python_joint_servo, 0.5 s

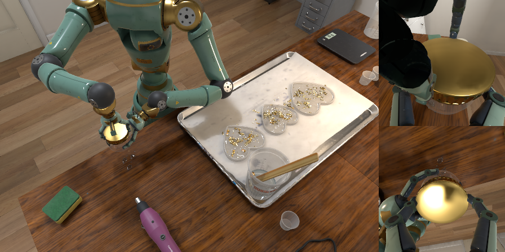R joints 83 17 -75 89 77 -100 128, 427 -1 134, 0 0 -100, 51 -86 0, 64, tips 0 -38 96, 0 37 96. L joints 29 34 -47 121 18 -42 114, 425 1 100, 70 -61 -38, -65 -76 0, 71, tips 0 49 92, 0 -32 99. Torso joints 309. Camera 865 295 818, -59 -9 -80, -15 99 -1
right.servo_j([1.457, 0.300, -1.315, 1.548, 1.344, -1.746, 2.233])
right.gripper.move(0.064)
right.move_thumb(0.000, -0.038, 0.096)
right.move_index(0.000, 0.037, 0.096)
left.servo_j([0.505, 0.592, -0.821, 2.112, 0.310, -0.740, 1.996])
left.gripper.move(0.071)
left.move_thumb(0.000, 0.049, 0.092)
left.move_index(0.000, -0.032, 0.099)
torso.move(0.309)

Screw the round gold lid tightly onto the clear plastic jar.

right.servo_j([1.461, 0.299, -1.318, 1.542, 1.346, -1.751, 2.191])
right.gripper.move(0.077)
right.move_thumb(0.000, -0.046, 0.096)
right.move_index(0.000, 0.045, 0.097)
left.servo_j([0.494, 0.582, -0.813, 2.114, 0.289, -0.755, 2.007])
left.gripper.move(0.056)
left.move_thumb(0.000, -0.007, 0.081)
left.move_index(0.000, 0.020, 0.072)
